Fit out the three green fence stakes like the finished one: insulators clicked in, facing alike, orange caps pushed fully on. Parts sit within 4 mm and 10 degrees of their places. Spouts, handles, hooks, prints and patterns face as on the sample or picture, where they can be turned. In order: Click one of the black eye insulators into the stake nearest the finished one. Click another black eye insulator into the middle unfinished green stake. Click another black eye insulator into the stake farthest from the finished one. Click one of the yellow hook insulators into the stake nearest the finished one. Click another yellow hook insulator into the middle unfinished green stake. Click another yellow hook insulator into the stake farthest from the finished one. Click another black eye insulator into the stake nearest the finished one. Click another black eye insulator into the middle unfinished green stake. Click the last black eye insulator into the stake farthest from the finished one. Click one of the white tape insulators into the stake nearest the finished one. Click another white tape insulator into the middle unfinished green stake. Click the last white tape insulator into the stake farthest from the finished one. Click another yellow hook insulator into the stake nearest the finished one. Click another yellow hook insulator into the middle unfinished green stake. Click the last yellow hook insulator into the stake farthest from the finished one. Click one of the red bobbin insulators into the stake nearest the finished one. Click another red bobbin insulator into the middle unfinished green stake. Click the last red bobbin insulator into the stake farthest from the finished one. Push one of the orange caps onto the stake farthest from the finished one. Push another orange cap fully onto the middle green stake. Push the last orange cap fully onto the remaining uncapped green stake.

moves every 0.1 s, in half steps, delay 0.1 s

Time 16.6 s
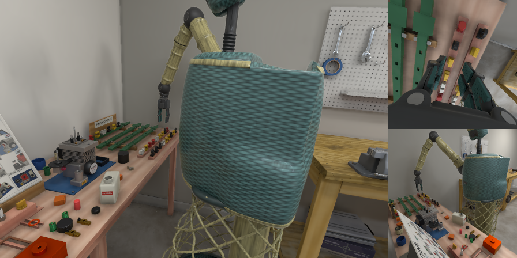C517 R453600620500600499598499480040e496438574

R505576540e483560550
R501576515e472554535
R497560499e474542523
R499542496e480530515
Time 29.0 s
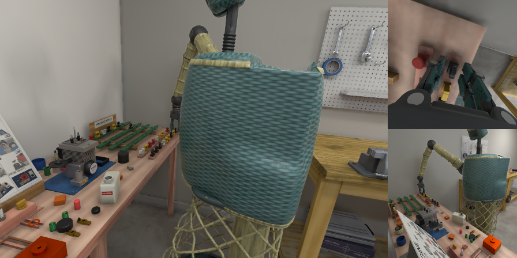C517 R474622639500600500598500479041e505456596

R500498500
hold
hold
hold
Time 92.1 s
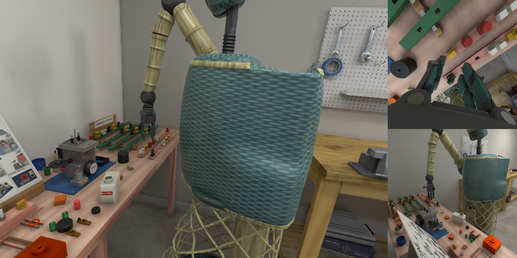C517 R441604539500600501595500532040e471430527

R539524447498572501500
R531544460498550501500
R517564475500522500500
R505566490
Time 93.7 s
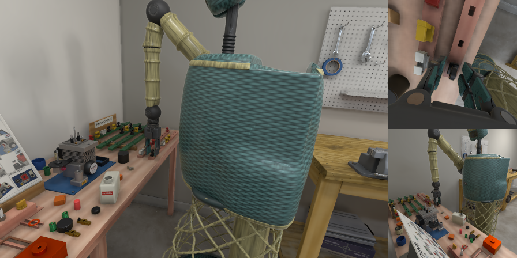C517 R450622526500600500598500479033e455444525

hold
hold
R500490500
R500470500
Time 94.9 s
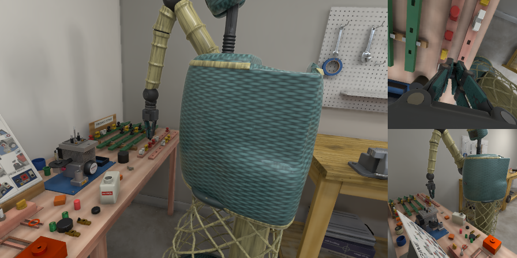C517 R442601543500600499598500479009e474427525

R455498591e493520547
R455500591e492522545
R455500591e492524545
R457500591e492526545
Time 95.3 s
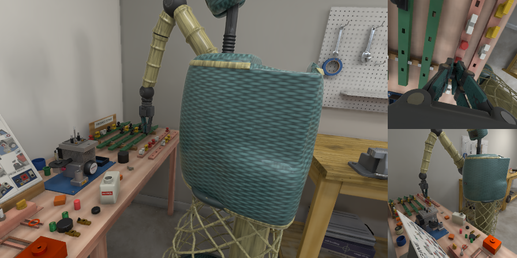C517 R433600563500600499598500479009e473432536

R456502589e491528547
R458508588e487534549
R464524575e482540546
R474540553e474544541
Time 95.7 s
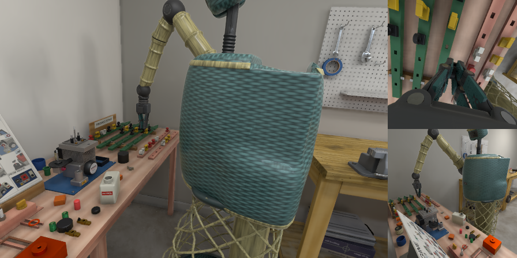C517 R423601583500600499598500479009e471438547

R484546529e474540530
R492542509e479532518
R499530498e486522509
R501516497e493510504
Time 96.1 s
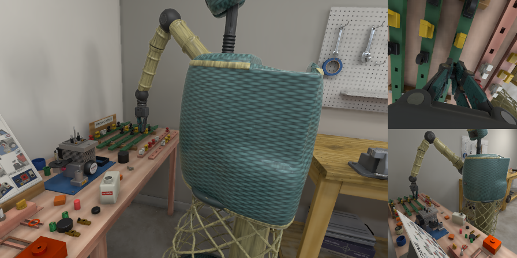C517 R419611591500600500598500479009e465447554

Re497504503
R500502500
hold
hold
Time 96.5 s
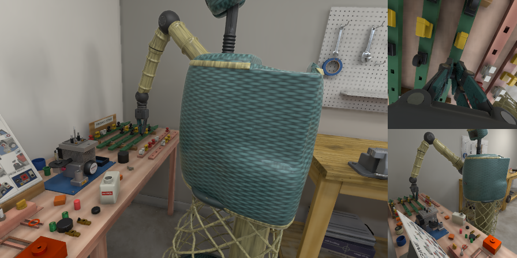C517 R420613591500600500598500479009e464448555

hold
R499502498
R499504498
R499508498
R499512498500500500508
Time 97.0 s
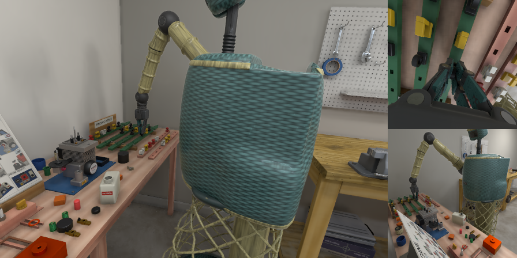C517 R419614590500600500598500479009e464449555

R502514499
R502516499
R500510500
hold
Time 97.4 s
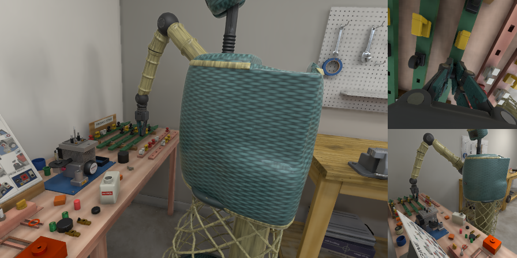C517 R420616590500600500598500479009e463450556

hold
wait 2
R500518500
R500528500
R500540500
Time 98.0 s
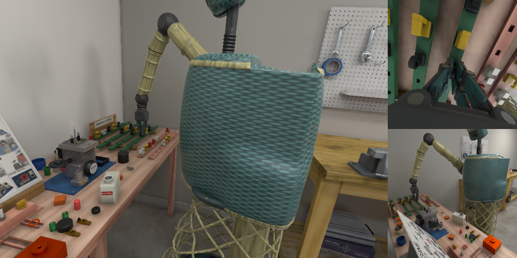C517 R420616590500600500598500479009e463451556

R500548500
R499504503
hold
hold
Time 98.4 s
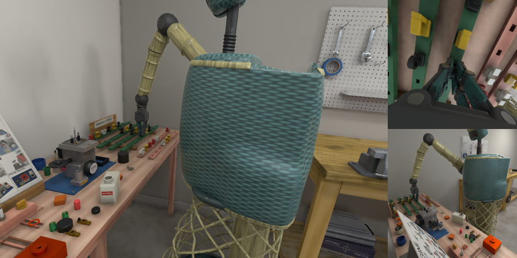C517 R419617590500600500598500479009e462451556

hold
hold
R499502503501500502490
R499500503
hold
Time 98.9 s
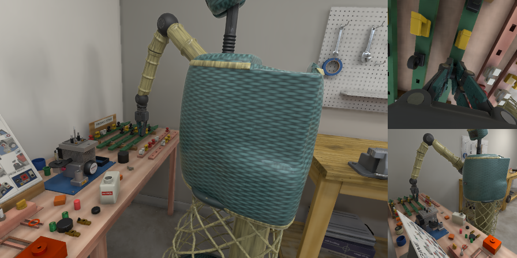C517 R419617590500600500598500479009e463451556

hold
hold
hold
R499488503
R500478500
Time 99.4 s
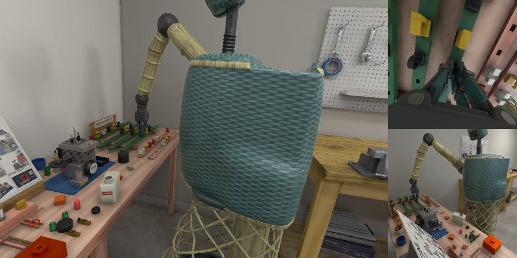C517 R419617590500600500598500479009e463451556

R500474500
R500472500
R500470500
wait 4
R500464500
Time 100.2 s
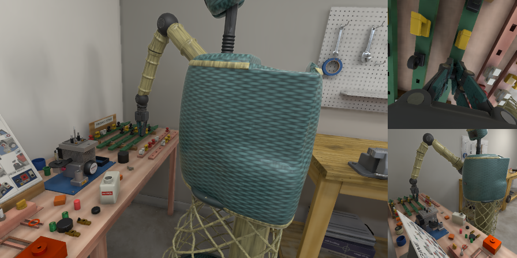C517 R419617590500600499598500479009e463450556

R500458500502500499508
R500474500
R498508501
R497516503
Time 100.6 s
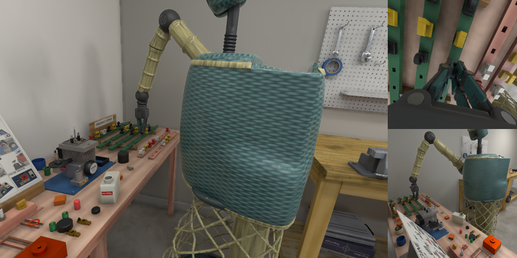C517 R420612590500600500598500479009e464448554

hold
hold
R501496496
hold
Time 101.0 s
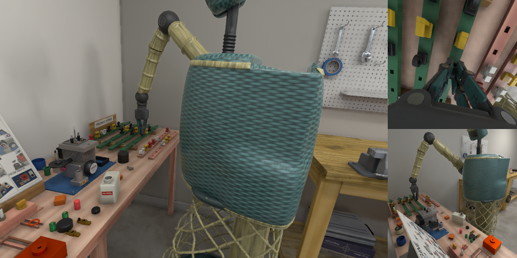C517 R420613590500600500598500479009e464449554

hold
hold
hold
hold
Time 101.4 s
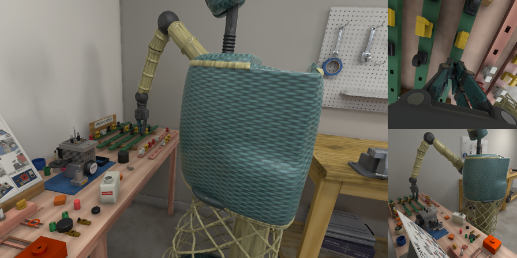C517 R419613590500600500598500479009e464449554

R500488500500500500490
R500476500
R502476499
R501488497
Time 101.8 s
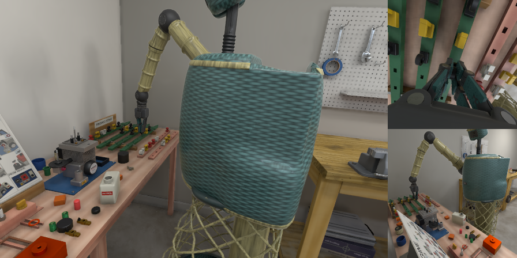C517 R419610590500600500598500479009e465447553

hold
R498500501
R500498500
hold
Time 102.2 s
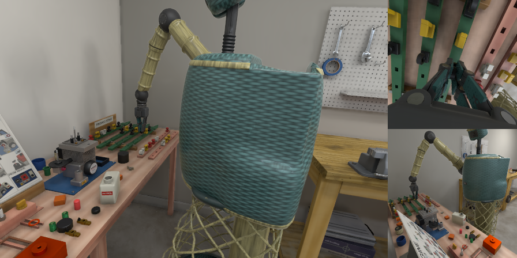C517 R419610590500600500598500479009e465446553

hold
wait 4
R502500499
hold
hold
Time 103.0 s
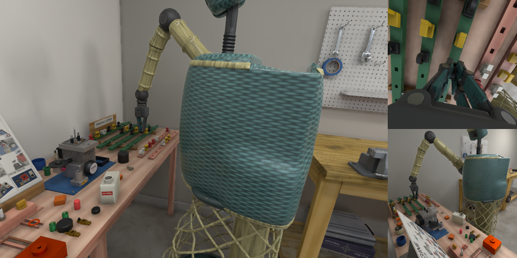C517 R420610590500600500598500479009e465446553

hold
R499514498
R499528496
R499528498
R498518501501500502508
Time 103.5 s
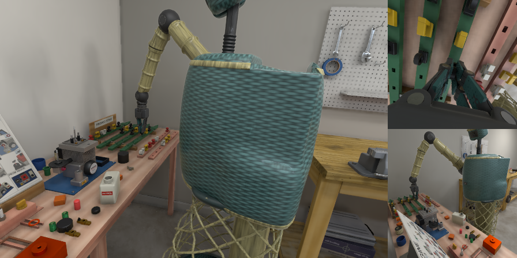C517 R420613590500600500598500479009e464448554

R500514500
R502514499500500500500
R500510500
hold
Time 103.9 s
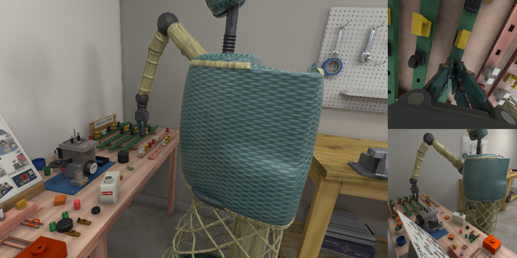C517 R420616590499600500598501479009e462451555

hold
hold
R500514500
R500524500
R500534500
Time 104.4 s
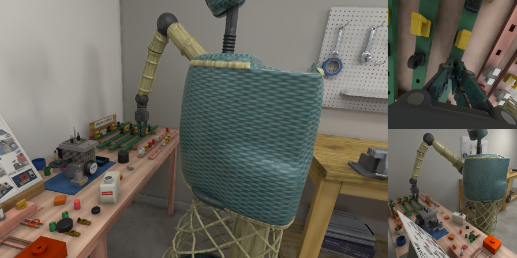C517 R420616590500600500598500479009e462451555

R500544500
R500546500
R500542500
R500522500
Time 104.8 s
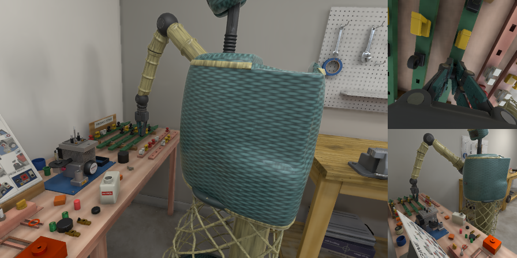C517 R419617590499600501598501479009e461452556

R500502500
R500498500
R500496500
hold
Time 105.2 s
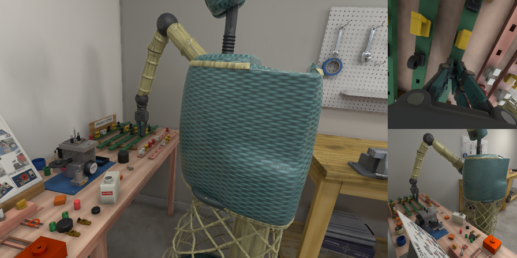C517 R419617590500600500598500479009e462451555

hold
R500500500
hold
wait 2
R500500500500500500531
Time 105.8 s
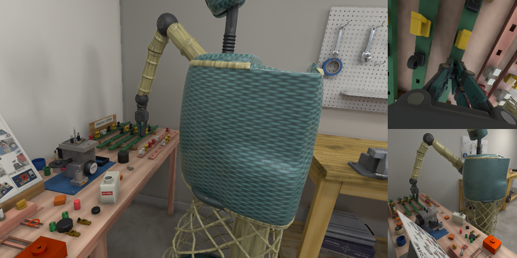C517 R419617590500600500598500479009e462451555

hold
hold
hold
R499490498
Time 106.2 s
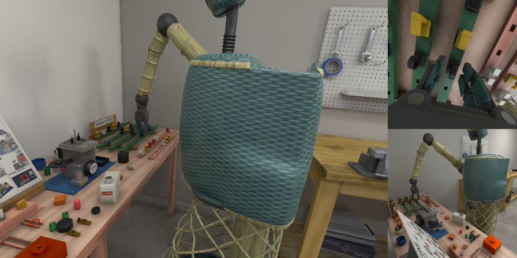C517 R419617590500600500598500479040e462451555

R501470497
R511452496
R532444495
R556448492
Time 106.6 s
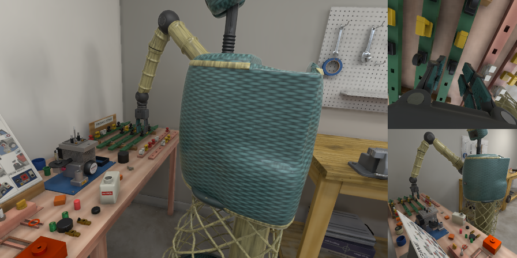C517 R420611590500600500598500479040e465447553

R578472488
R591500488
R587528490
R566548490
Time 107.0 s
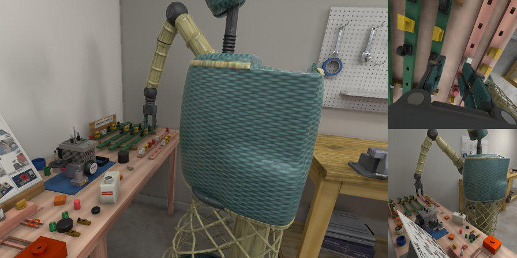C517 R436605588499600500598501479040e475438553

R536560494
R512562498
R502552499502500499500
R500536500
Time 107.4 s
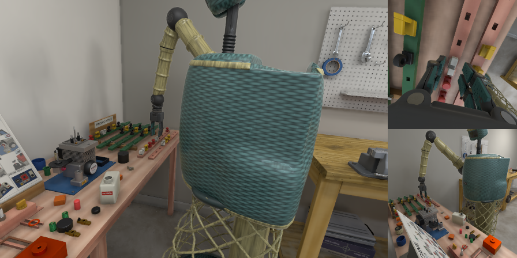C517 R445617587500600500598500479040e473444560

R499518498
R499506498
R500504500
R500502500
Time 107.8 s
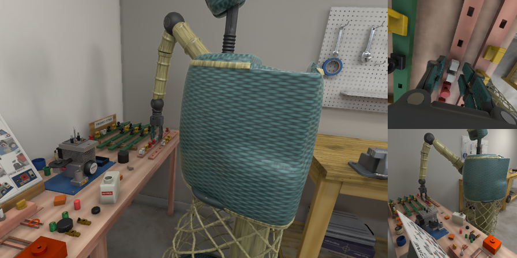C517 R445622587500600501598501479041e470448562

hold
hold
R499498498500500500460
hold
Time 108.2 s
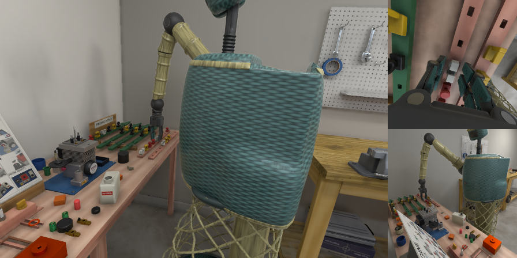C517 R445622587500600501598501479041e470448562

R500500500
hold
hold
hold
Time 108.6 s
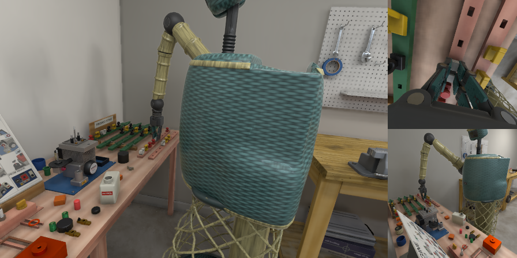C517 R445622587500600501598501479015e470448562

R500492500
R500470500
R497442499
R491414497
R473410494e536444450
